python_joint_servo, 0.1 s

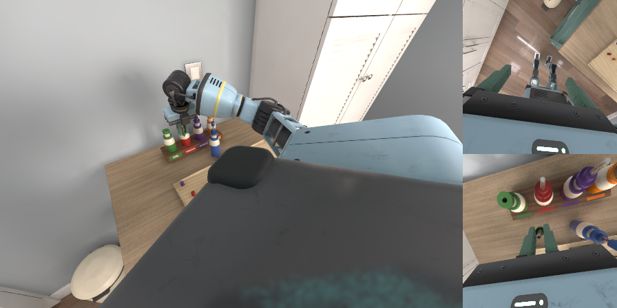R joints 78 58 -50 87 -116 96 44, 547 -461 1042, 24 -11 -96, -41 -91 0, 16. L joints 125 32 -68 110 120 -113 87, 341 132 1274, 0 0 -100, 0 -100 0, 110. Torso joints 490. Base. Head -60 42. Camera 92 -73 1420, 37 -64 -67, -87 -50 0
right.servo_j([1.363, 1.017, -0.869, 1.526, -2.027, 1.667, 0.771])
right.gripper.move(0.016)
left.servo_j([2.186, 0.565, -1.192, 1.912, 2.095, -1.974, 1.519])
left.gripper.move(0.110)
torso.move(0.490)
base.move(0.000, 0.000, 0.000)
head.move(-1.049, 0.732)

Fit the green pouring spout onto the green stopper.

right.servo_j([1.472, 0.882, -0.894, 1.336, -2.086, 1.693, 0.703])
right.gripper.move(0.000)
